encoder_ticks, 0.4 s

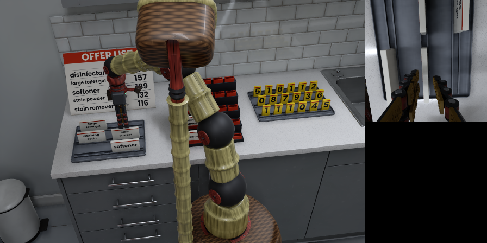R joints -16 15 19 84 0 61 -53, 614 168 106, 0 0 -100, 93 -35 0, 26. Torso joints 150. Base. Camera -664 486 1142, 70 -33 -63, -45 -89 -3
1867,2216,2268,3009,2049,2739,1441,26,150,0,0,2048

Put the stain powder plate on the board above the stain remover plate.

1867,2217,2272,3013,2051,2729,1439,26,150,0,0,2048
